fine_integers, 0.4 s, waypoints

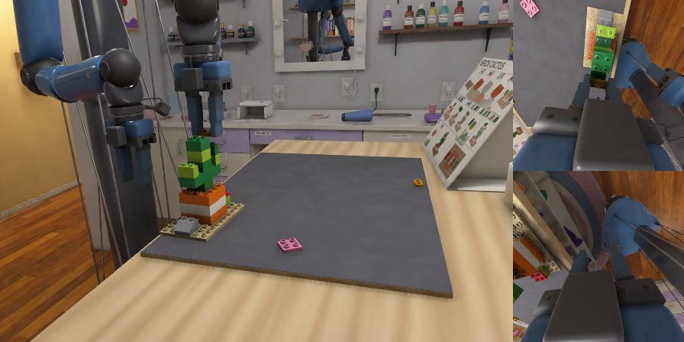R 300 -209 74, 0 0 -100, -98 -21 0, 43. L 464 -142 180, 0 0 -100, -95 -32 0, 31. Base. Camera 1035 -624 321, -65 70 -29, 74 67 -5
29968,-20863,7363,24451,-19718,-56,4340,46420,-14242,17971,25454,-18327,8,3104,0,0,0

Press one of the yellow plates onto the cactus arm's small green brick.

29981,-20866,7359,24458,-19693,-70,4340,46429,-14210,16976,25456,-18331,32,0,-29,8,2
